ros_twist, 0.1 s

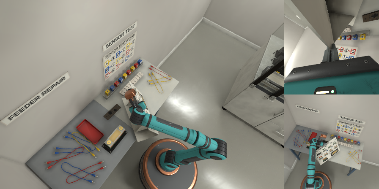R 562 17 279, 43 -65 -62, 43 76 -49, 3. Camera 302 538 1339, 22 -48 -85, -77 -62 15

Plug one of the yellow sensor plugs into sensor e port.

twist: {linear: {x: 0.001, y: 0.003, z: -0.035}, angular: {x: 0.00, y: 0.00, z: 0.00}}
gripper: {position: 0.000}
